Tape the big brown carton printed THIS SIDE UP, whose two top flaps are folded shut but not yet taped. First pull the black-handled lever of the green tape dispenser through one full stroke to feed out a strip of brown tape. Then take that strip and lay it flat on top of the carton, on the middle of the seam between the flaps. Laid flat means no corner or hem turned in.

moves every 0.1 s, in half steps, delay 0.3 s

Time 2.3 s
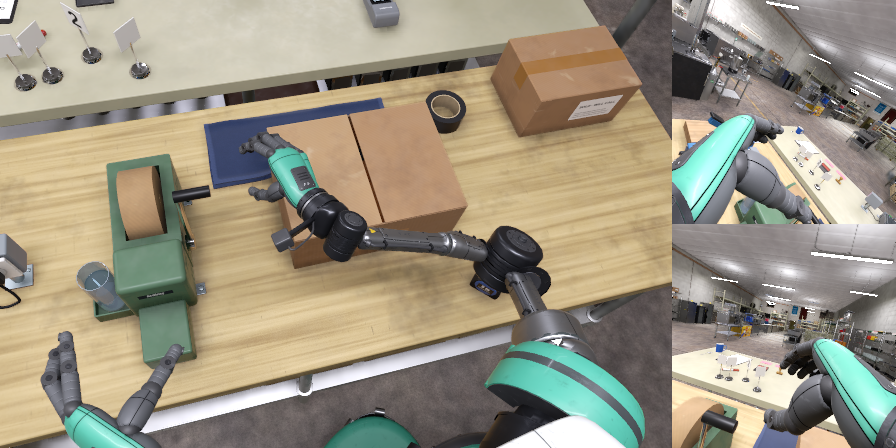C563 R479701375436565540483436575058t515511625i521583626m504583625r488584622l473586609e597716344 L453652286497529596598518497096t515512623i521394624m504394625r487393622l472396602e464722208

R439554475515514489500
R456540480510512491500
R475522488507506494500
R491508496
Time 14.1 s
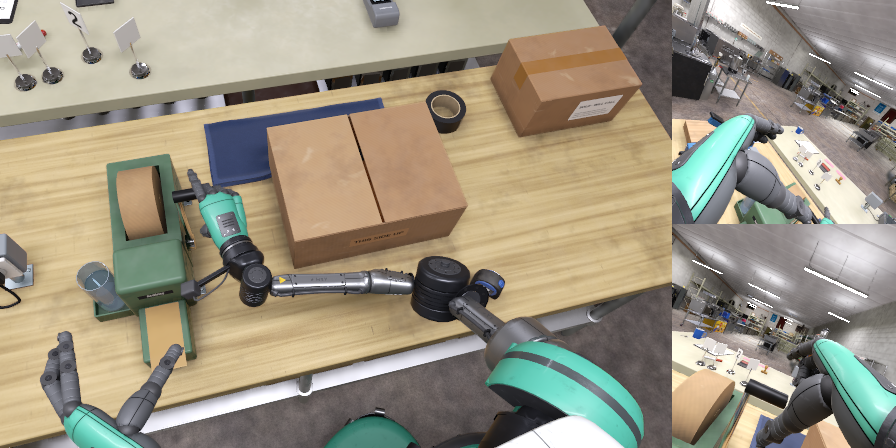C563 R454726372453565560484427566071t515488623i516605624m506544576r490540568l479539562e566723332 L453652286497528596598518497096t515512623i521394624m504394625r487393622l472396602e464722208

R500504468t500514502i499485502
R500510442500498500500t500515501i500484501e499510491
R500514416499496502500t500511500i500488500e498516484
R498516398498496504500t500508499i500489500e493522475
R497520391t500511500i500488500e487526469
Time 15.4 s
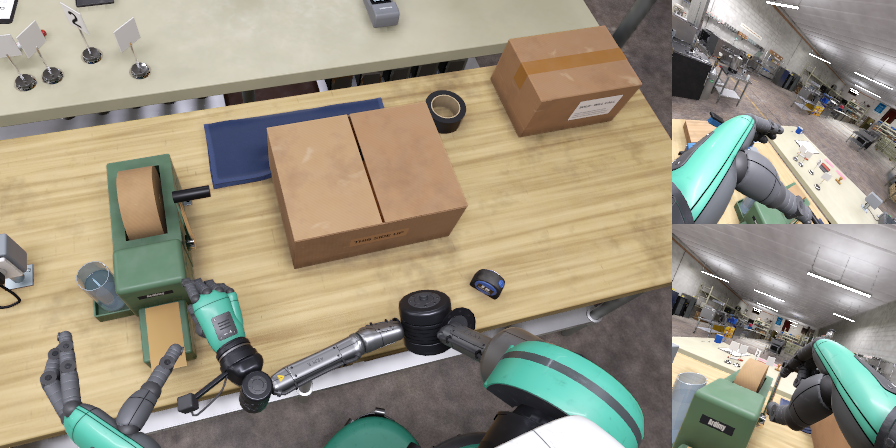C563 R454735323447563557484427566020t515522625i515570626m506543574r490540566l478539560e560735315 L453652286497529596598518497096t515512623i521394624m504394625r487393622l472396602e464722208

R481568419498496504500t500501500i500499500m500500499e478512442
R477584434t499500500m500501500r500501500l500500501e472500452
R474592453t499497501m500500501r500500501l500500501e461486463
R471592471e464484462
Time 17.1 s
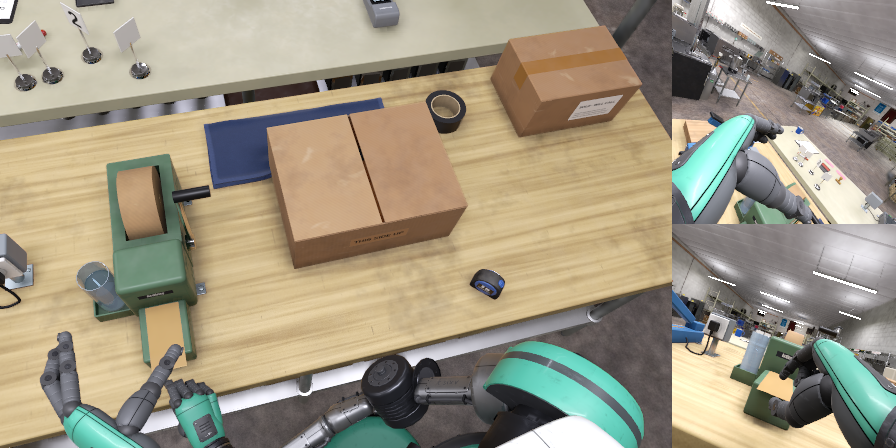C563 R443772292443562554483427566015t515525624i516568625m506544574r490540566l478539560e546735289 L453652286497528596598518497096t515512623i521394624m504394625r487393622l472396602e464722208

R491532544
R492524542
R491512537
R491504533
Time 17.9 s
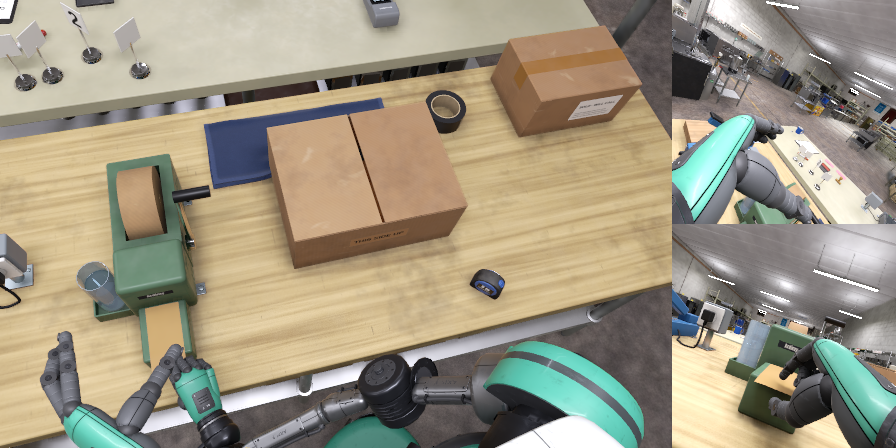C563 R440780306443562554483427566015t515525624i516568625m506544574r490540566l478539560e544734289 L453652286497528596598518497096t515512623i521394624m504394625r487393622l472396602e464722208

R500492500t500504500i501494500
R500490500t500504500i501494500
R501488498t500504500i501494500
R500488500t500505500i500494500
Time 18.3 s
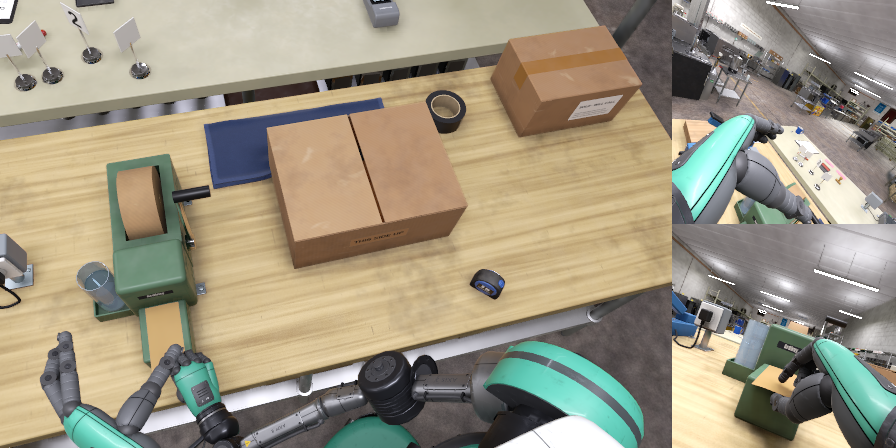C563 R439780308443562554483427566006t515532624i515562626m506543574r490540566l478539560e544733291 L453652286497528596598518497096t515512623i521394624m504394625r487393622l472396602e464722208

R500486500t500505500i500494500
R500486500t500505500i501494499
R500486500t500505500i501494499
R500488500t500505500i501494498
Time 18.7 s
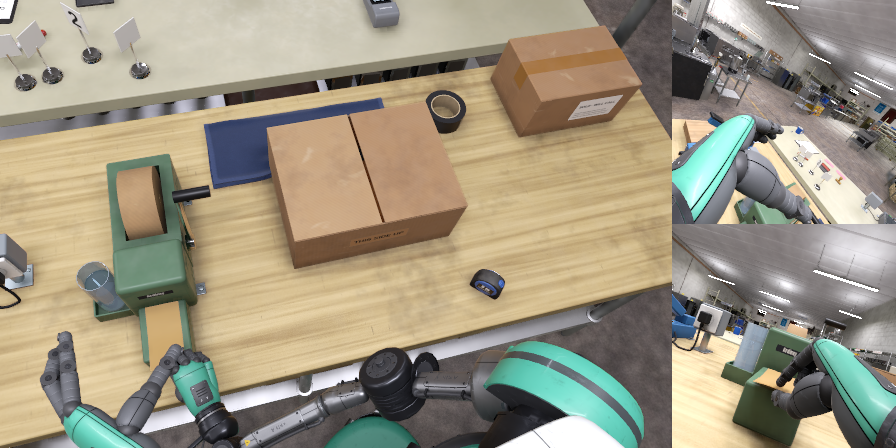C563 R439778308444562554483427566000t515537625i516555626m506543574r490540566l478539560e545734292 L453652286497528596598518497096t515512623i521394624m504394625r487393622l472396602e464722208

R500492500t500507499
R500494500t500508499
Rt500506498i500496499r500500499
Rt500507497i501493498m500500498r500500497l501501498
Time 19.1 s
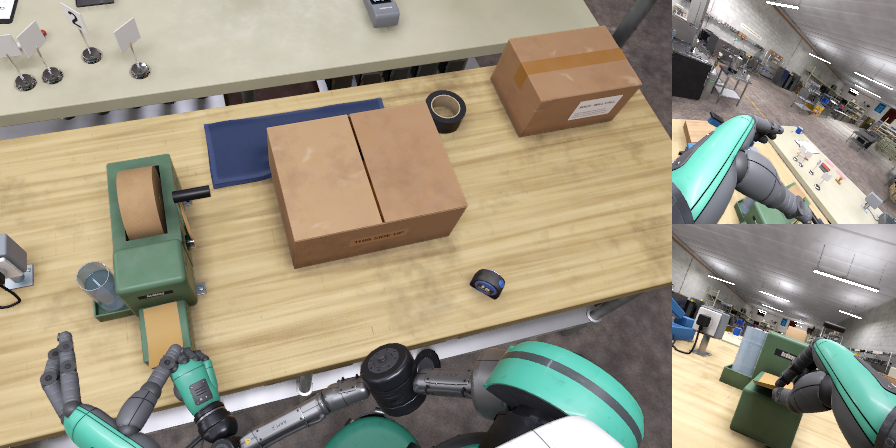C563 R439775308444562554483427566000t515539626i517552626m506543574r490540566l478539560e545734294 L453652286497528596598518497096t515512623i521394624m504394625r487393622l472396602e464722208

Rm500500497l501500497
Rr500500497
Rt501508498m500500497r500501497l500500498
R501486498m500500497l500501498
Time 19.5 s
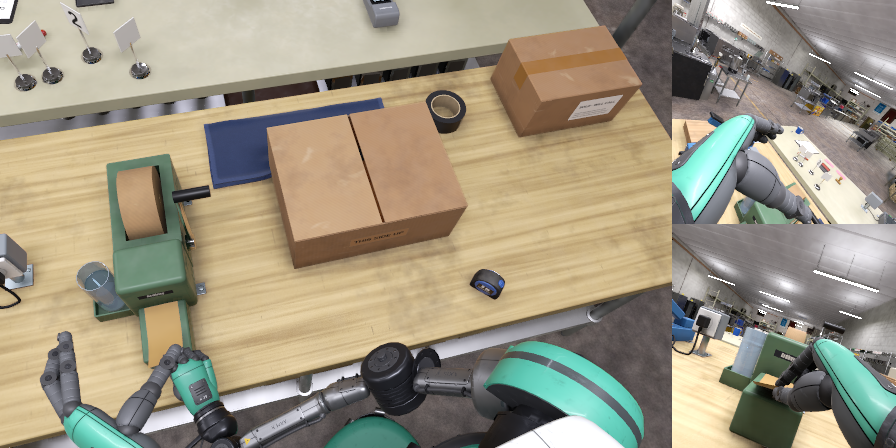C563 R439774308443562554483427566000t515540625i516552626m506544573r490540565l479539559e545734294 L453652286497528596598518497096t515512623i521394624m504394625r487393622l472396602e464722208

R501466498e500492526
R502442501499500502500r500501499e499480545
R504422500l500500499e501478550
R509408499e510486545
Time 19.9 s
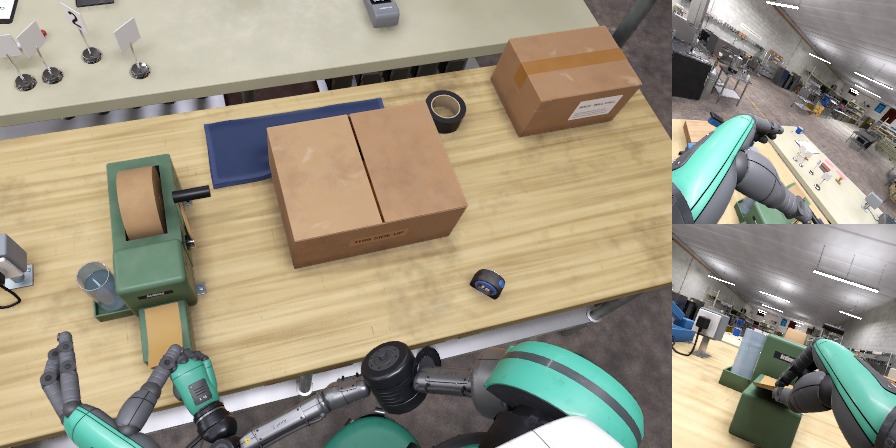C563 R439772308444562554483427566000t515539625i516552626m506544569r490541562l479540556e546734295 L453652286497528596598518497096t515512623i521394624m504394625r487393622l472396602e464722208

R515404500e515494538
R520414499e512494533
R518430499
R512458498
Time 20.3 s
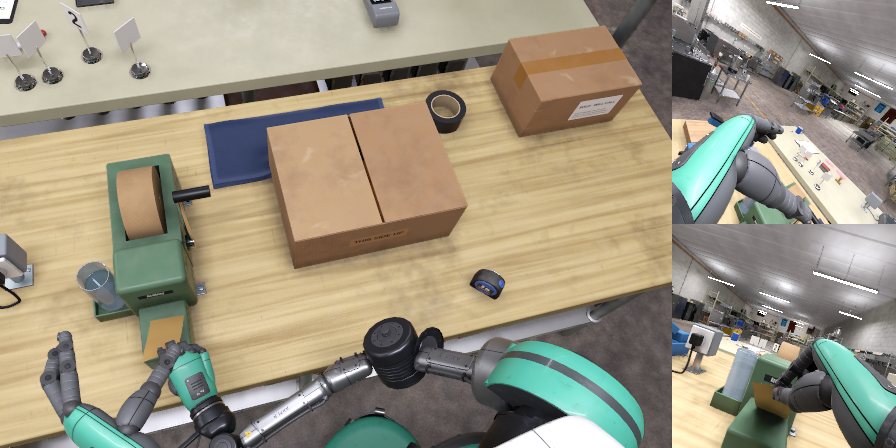C563 R441755308443562554484427567000t515539625i516552626m506544569r490541561l478540555e546730305 L453652286498528596598518497096t515512623i521394624m504394625r487393622l472396602e464722208

R504484500
hold
hold
R516486515
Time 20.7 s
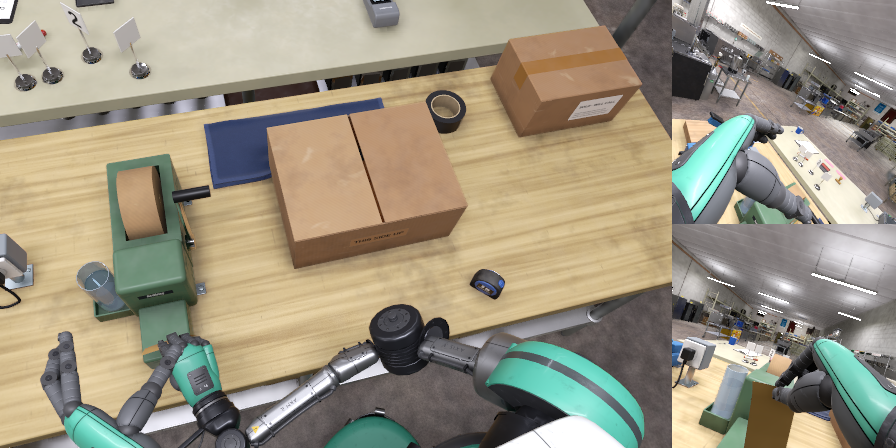C563 R444743308443562554484427566000t515539625i516552626m506544569r490541561l478540555e548729310 L453652286497528596598518497096t515512623i521394624m504394625r487393622l472396602e464722208

R531470534
R548458552
R557452562e553488567
R563450569e560482570
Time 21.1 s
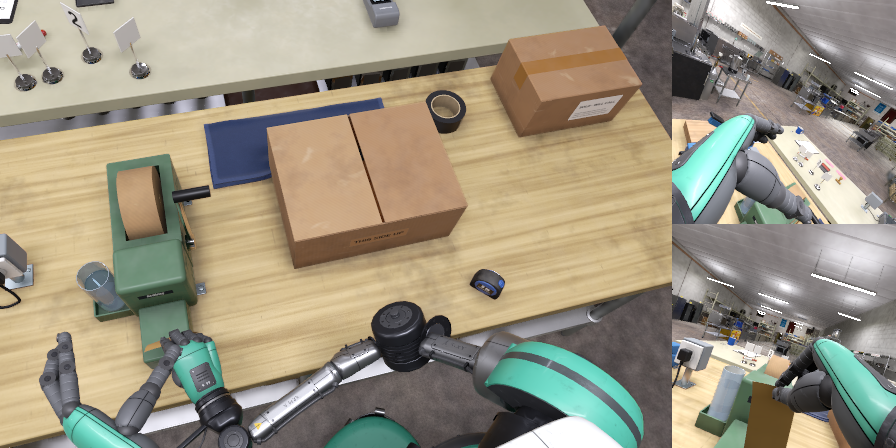C563 R446741310443562554484427566000t515539625i516552626m506544569r490541561l478540555e550729312 L452652286498528596598518497096t515512623i521394624m504394625r487393622l472396602e464722208

R564452571e568480567
R566456572500500500500e575480561
R567460573e579478556
R569464574500500500500e583476551
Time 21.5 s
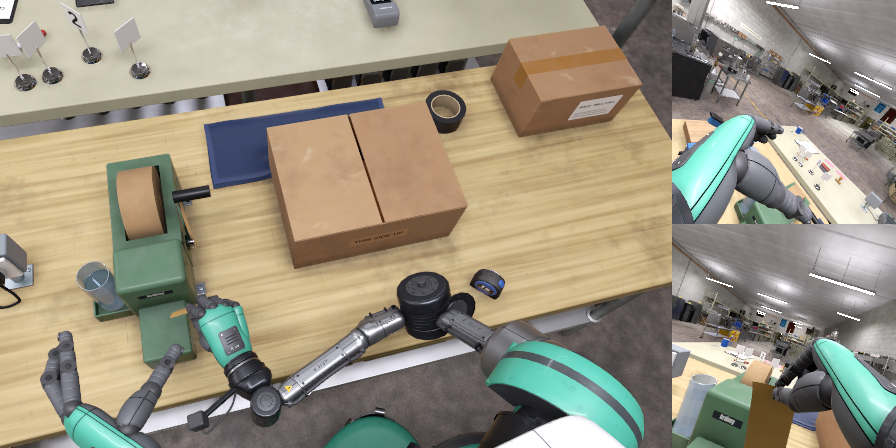C563 R458731324443562554484427566000t515539625i516552626m506544569r490541561l478540555e560727325 L453652286498528596598518497096t515512623i521394624m504394625r487393622l472396602e464722208

R570470576e588474544
R572474577500500500500e592468540
R572478577e595462532
R572484579e598458525
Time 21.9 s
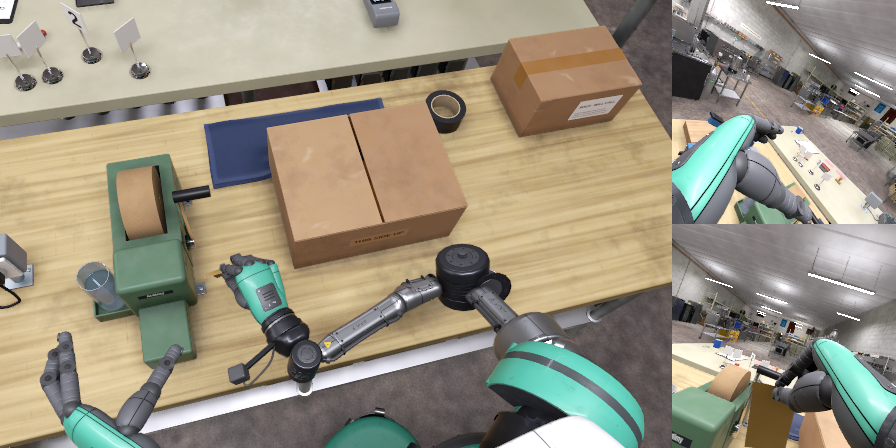C563 R473723339443562554483427566000t515539625i516552626m506544569r490541561l478540555e577722337 L453652286498528596598518497096t515512623i521394624m504394625r487393622l472396602e464722208

R572488579e599454517
R572492579e598450510
R572496579e598446503
R573500580498500499500e592440497
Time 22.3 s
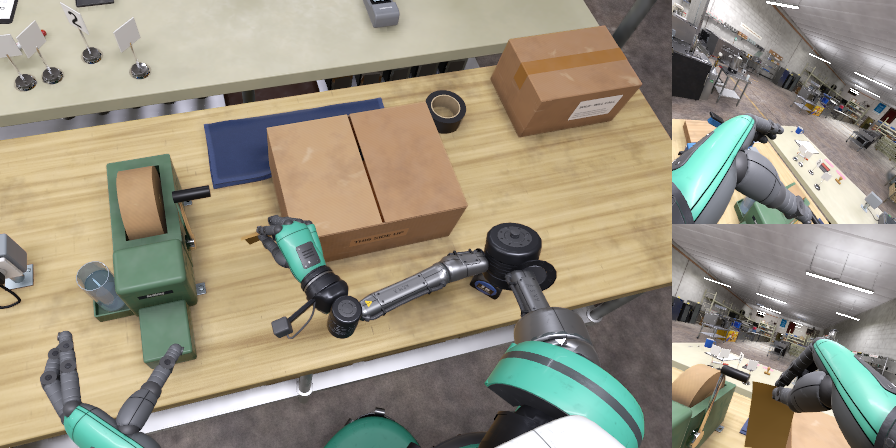C563 R490719358443562553483427566000t515539625i516552626m506544569r490541561l478540555e603711345 L453652286498528596598518497096t515512623i521394624m504394625r487393622l472396602e464722208

R573500580
R574502578
R574502578
R573500580500498500500
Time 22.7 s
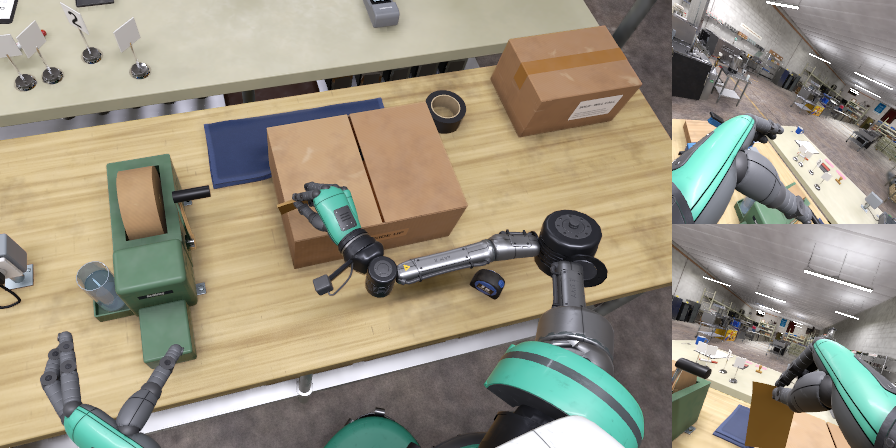C563 R504718374443563553483428567000t515539625i516552626m506544569r490541561l478540555e618702345 L453652286498528596598518497096t515512623i521394624m504394625r487393622l472396602e464722208

R573500580
R573500580
R572502579
R569502575
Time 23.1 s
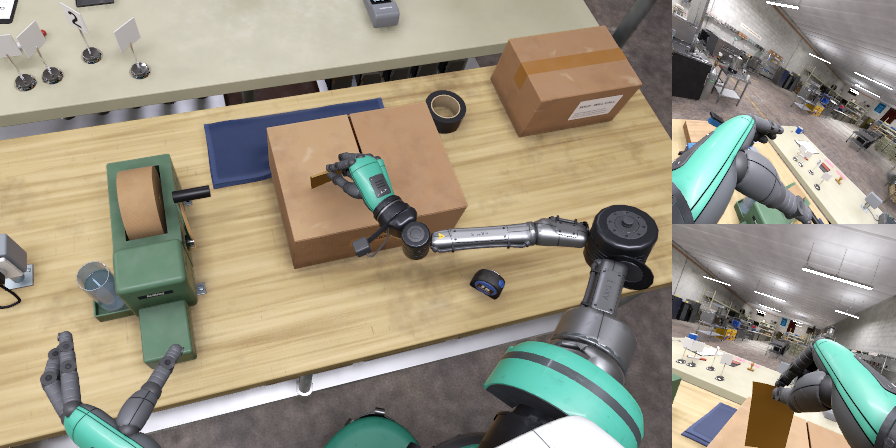C563 R520719391442563552482428567000t515539625i516552626m506544569r490541561l478540555e633689341 L453652286498528596598518497096t515512623i521394624m504394625r487393622l472396602e464722208

R563502567
R550500553
R534500538
R518500518
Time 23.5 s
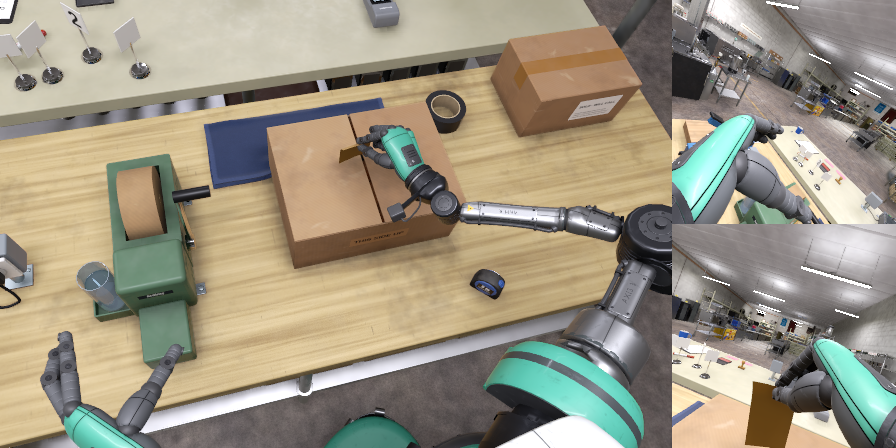C563 R535720407442563552482428567000t515539625i516552626m506544569r490541561l478540555e641679336 L453652286498528596598518497096t515512623i521394624m504394625r487393622l472396602e464722208

R507498505
R500498500
hold
hold
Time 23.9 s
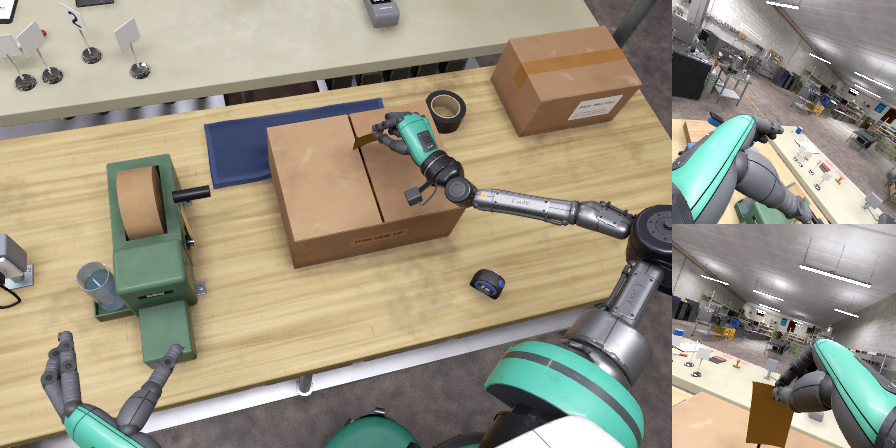C563 R541720414442563552482428567000t515539625i516552626m506544569r490541561l478540555e642677334 L453652286497529596598518497096t515512623i521394624m504394625r487393622l472396602e464722208

hold
hold
hold
R502524496
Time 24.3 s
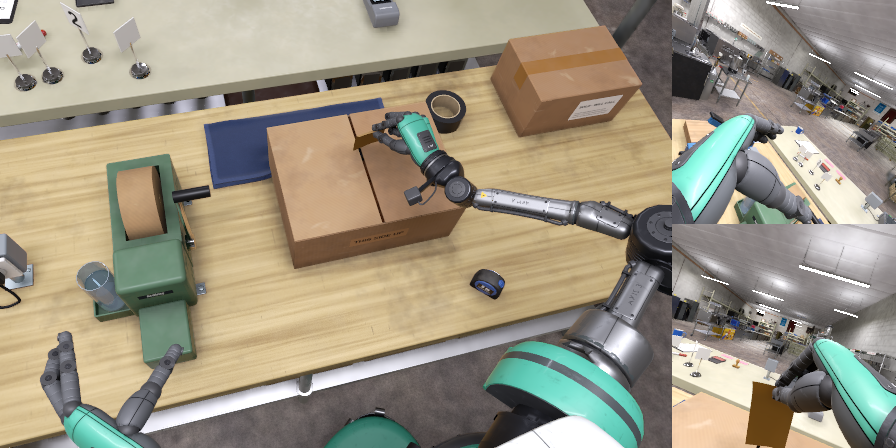C563 R541720414442563552482428567000t515539625i516552626m506544569r490541561l478540555e642677335 L453652286497528596598518497096t515512623i521394624m504394625r487393622l472396602e464722208

R505548493
R507560488
R507560483
R507560477
R506556474
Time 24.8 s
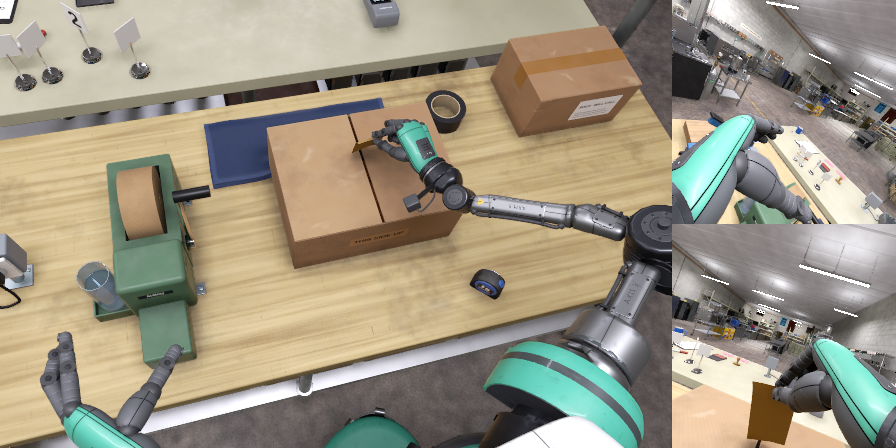C563 R542728412442563552482428567000t515539625i516552626m506544569r490541561l478540555e641679336 L453652286497528596598518497096t515512623i521394624m504394625r487393622l472396602e464722208

R504550474
R504546480
R504546484
R503544486
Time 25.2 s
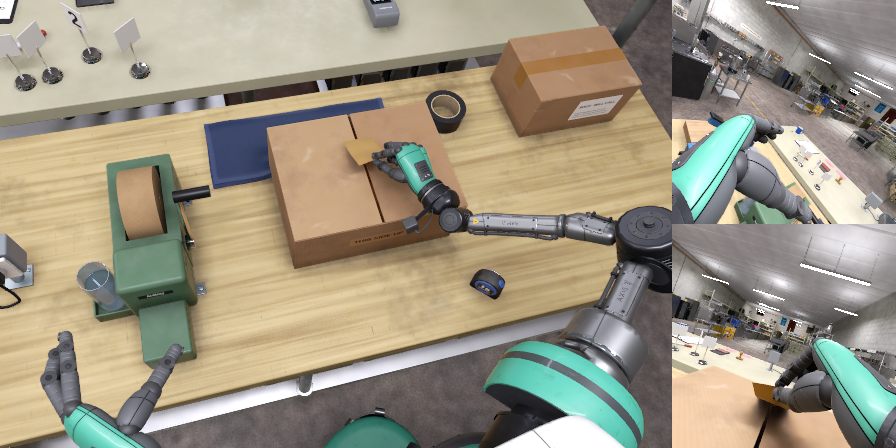C563 R543739408442563552482428567000t515539625i516552626m506544569r490541561l478540555e640681336 L453652286497529596598518497096t515512623i521394624m504394625r487393622l472396602e464722208

R505540489
R504534491
R500518494
R499506497
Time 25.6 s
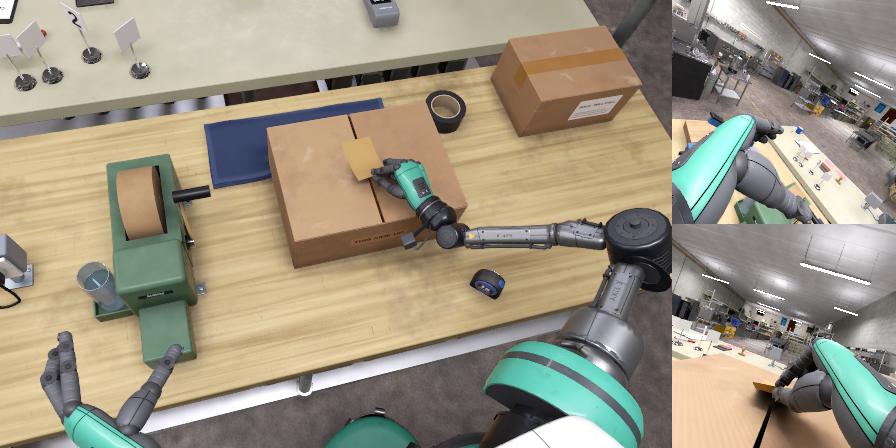C563 R544748404442563552482428567000t515539625i516552626m506544569r490541561l478540555e639685338 L453652286497528596598518497096t515512623i521394624m504394625r487393622l472396602e464722208

R500500500
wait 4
R499498502
hold
hold
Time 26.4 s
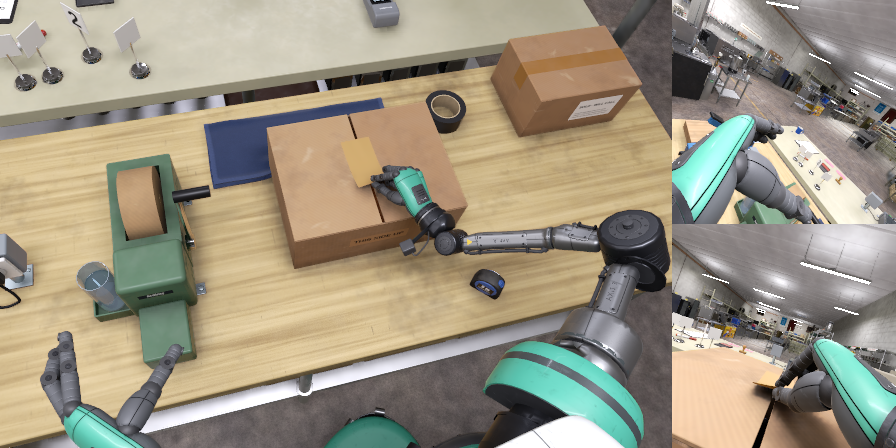C563 R544752403442563552482428567000t515539625i516552626m506544569r490541561l478540555e638688338 L453652286497528596598518497096t515512623i521394624m504394625r487393622l472396602e464722208

R500500500
hold
Rt501507498i501495499
Rt500501499i500501500m500500502r500500502l501500502
R500498500t500495499i499509501m500500505r500498503l501499503
Rt500494499i499509500m500500506r500498504l501498503
Rt500494499i498512499m500500504r500499503l500499502
Rt500496500i499506499l500500502
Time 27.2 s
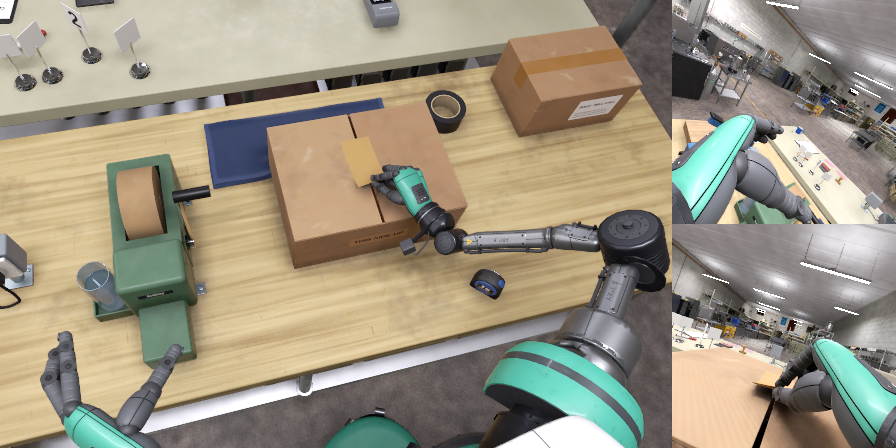C563 R544752404442563552482428567000t515539625i517552626m506543569r490541561l479540555e638688338 L453652286497528596598518497096t515512623i521394624m504394625r487393622l472396602e464722208

Ri499503499r500501501
hold
R501498498i500499500r500500501
R501496498t500501500
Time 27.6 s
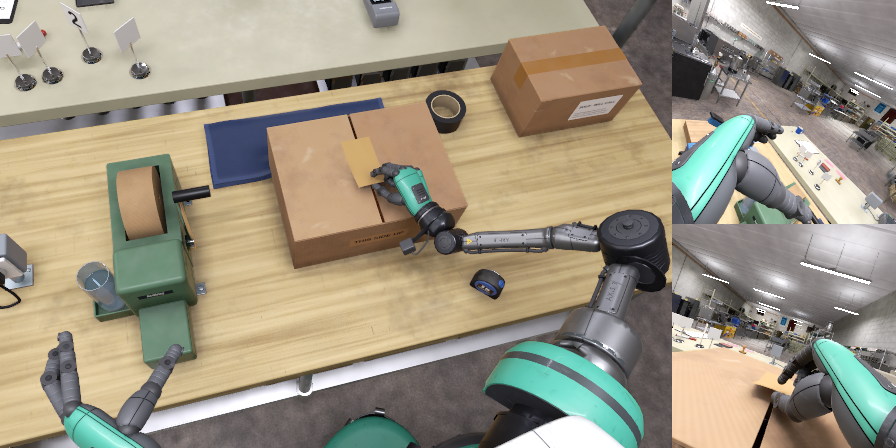C563 R544752404442563552482428567004t515533624i515561625m506544575r490540565l479538559e638688338 L453652286497528596598518497096t515512623i521394624m504394625r487393622l472396602e464722208

R500496500
R500496500
R503496493
R506498479
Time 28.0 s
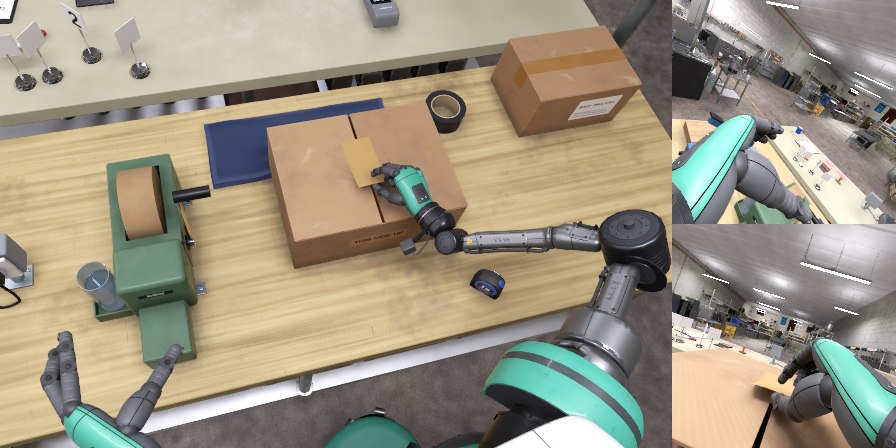C563 R544751404442563552482428567005t515532625i515561625m506544575r490540566l479539559e638687338 L453652286497528596598518497096t515512623i521394624m504394625r487393622l472396602e464722208

R508498469
R508492464
R507478466t500495500i499505500
R508460471
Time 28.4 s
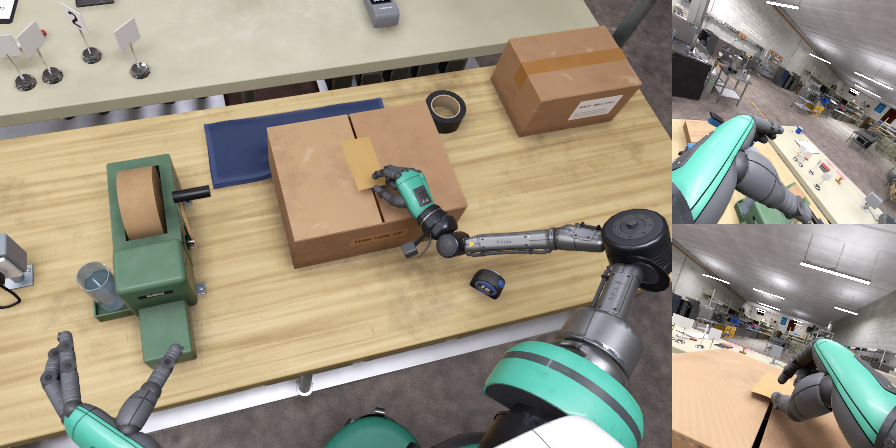C563 R545751401442563552482428567004t515533625i515561625m506543575r490540566l479539559e639686338 L453652286497529596598518497096t515512623i521394624m504394625r487393622l472396602e464722208

R519444480
R542432493t500492500i500508500
R559432503t500496500i500504500e536424454
R566438507t500492500i500509500
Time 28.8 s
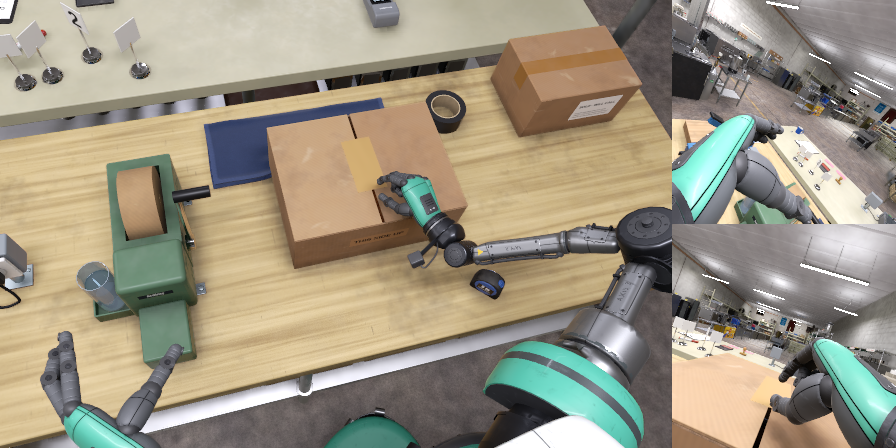C563 R547745394442563552482428567010t515529625i515564625m506544575r490540566l479539559e641680336 L453652286497528596598518497096t515512623i521394624m504394625r487393622l472396602e464722208

R559450509t501498500i500502500
R545466507t501493500i500507500
R527480507t500490500i500510500
R511490505t500488500i500512500
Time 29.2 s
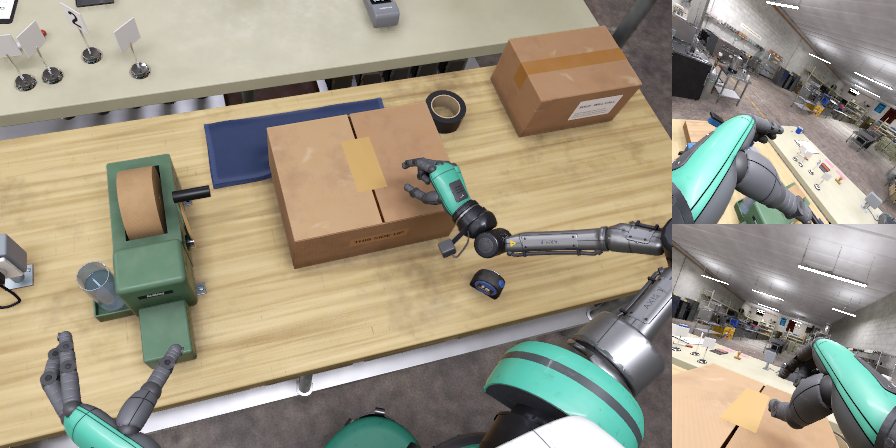C563 R559731395442563552482428567020t515522625i515571625m506544575r490540566l479539559e648665327 L453652286498528596598518497096t515512623i521394624m504394625r487393622l472396602e464722208

hold
hold
hold
hold
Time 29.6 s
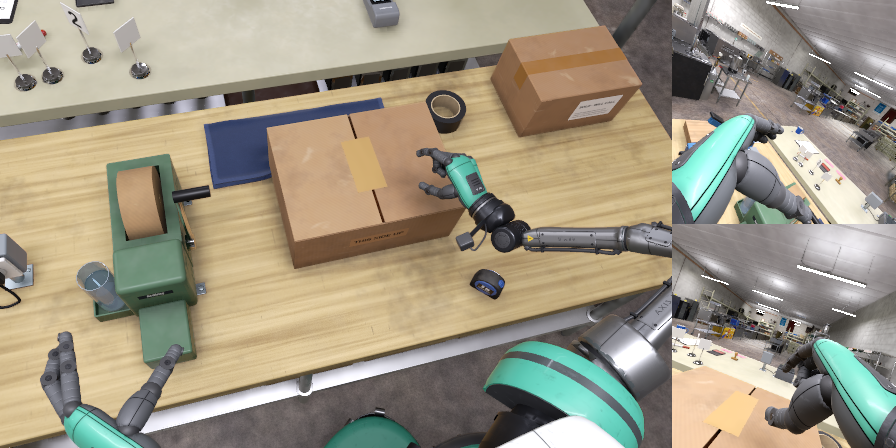C563 R564727396442563552482428567036t515512625i515582626m506543575r490540566l479539559e650659322 L453652286497528596598518497096t515512623i521394624m504394625r487393622l472396602e464722208

hold
hold
hold
hold
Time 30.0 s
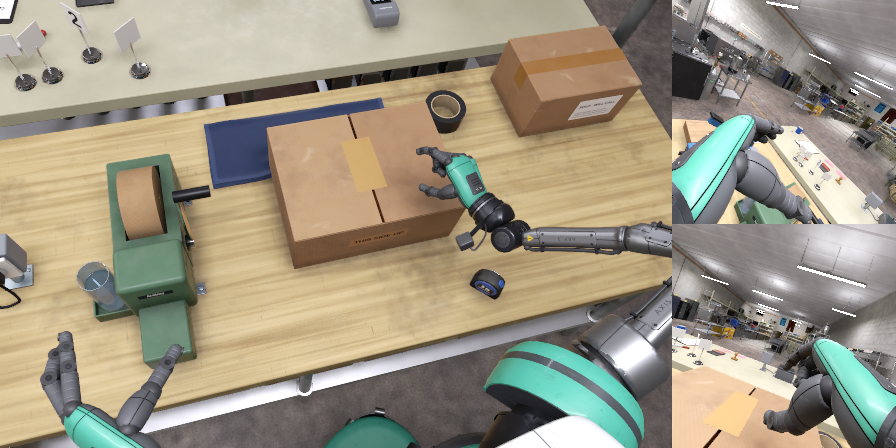C563 R564727396442563552482428567040t515509625i515584625m506543575r490540566l479539559e650659322 L453652286497528596598518497096t515512623i521394624m504394625r487393622l472396602e464722208

hold
hold
hold
hold
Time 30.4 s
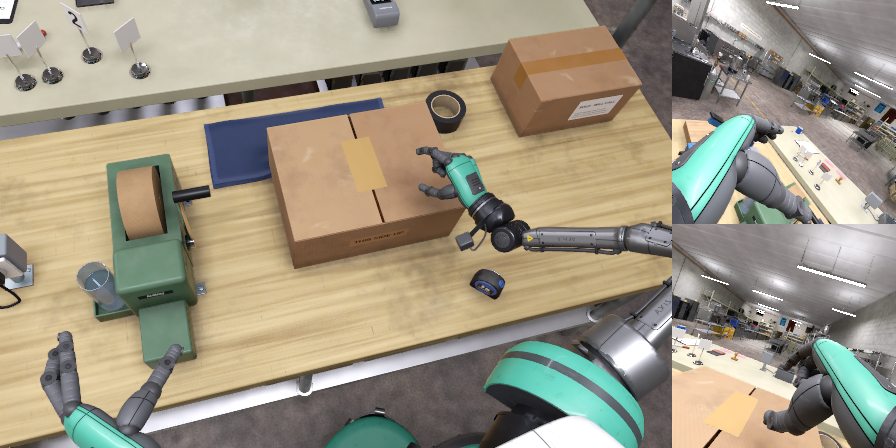C563 R564727396442563552482428567040t515509625i515584625m506543575r490540566l479539559e650659322 L453652286497528596598518497096t515512623i521394624m504394625r487393622l472396602e464722208

done
